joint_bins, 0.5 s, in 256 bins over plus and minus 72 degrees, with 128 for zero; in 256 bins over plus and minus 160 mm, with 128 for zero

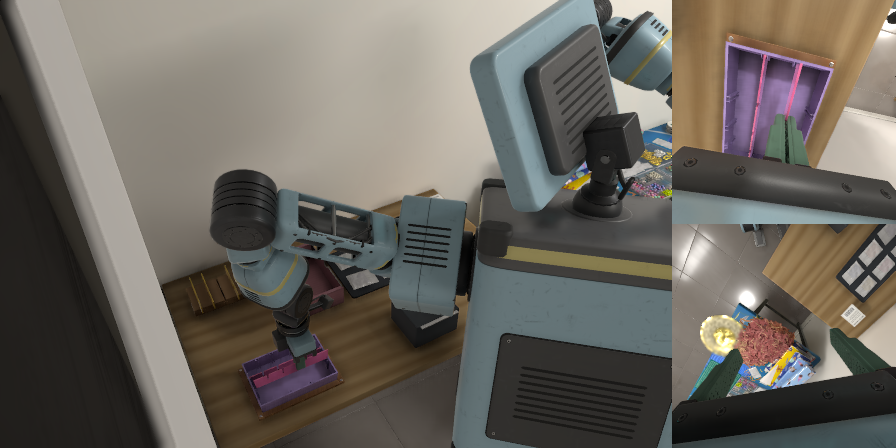R joints 131 1 -76 60 -75 114 -115, 485 10 456, 0 0 -100, 0 100 0, 110. L joints 52 134 -111 138 59 -22 148, 13 507 63, 0 0 -100, -76 -65 0, 1. Torso joints 475. Base. Camera -695 190 1075, 74 22 -63, 25 -97 -5

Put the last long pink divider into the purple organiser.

128 128 128 128 128 128 128 255 133 125 123 126 123 126 131 1 128 128 128 128
